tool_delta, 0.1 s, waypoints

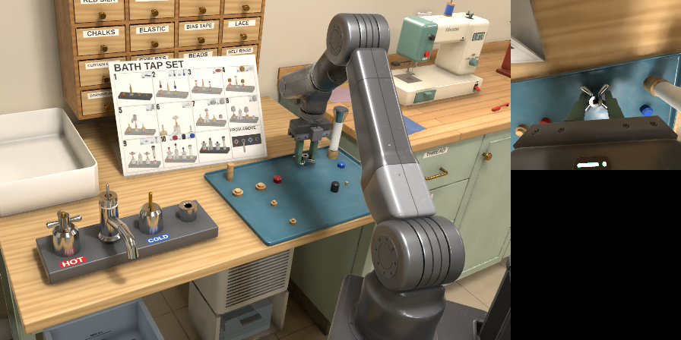R 212 735 1334, 0 100 0, 90 0 44, 34. Camera 760, 5 51 86, 100 -9 0

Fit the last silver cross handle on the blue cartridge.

R498499500500500500466
